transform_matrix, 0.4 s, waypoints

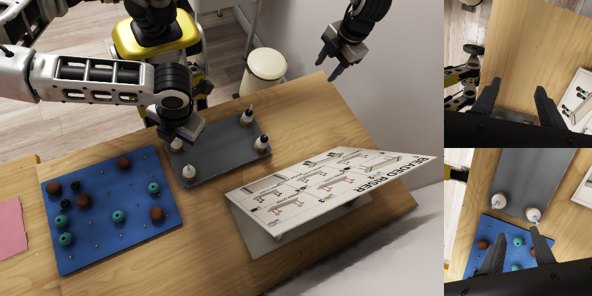R 425 -100 170, 0 0 -100, 82 58 0, 36. L 377 370 175, 0 0 -100, 100 4 0, 53. Base. Camera 682 -173 740, -32 26 -91, 42 90 11
right matrix: -0.576 0.818 0.005 0.425 0.818 0.576 -0.001 -0.100 -0.004 0.003 -1.000 0.170; gripper: 0.036
left matrix: -0.042 0.999 -0.001 0.377 0.999 0.042 -0.002 0.370 -0.002 -0.001 -1.000 0.175; gripper: 0.053
base: 0.000 0.000 0.000

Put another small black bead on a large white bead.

right matrix: -0.778 0.628 0.002 0.401 0.628 0.778 -0.003 -0.240 -0.003 -0.001 -1.000 0.116
left matrix: -0.042 0.999 -0.001 0.377 0.999 0.042 0.000 0.370 0.000 -0.001 -1.000 0.176
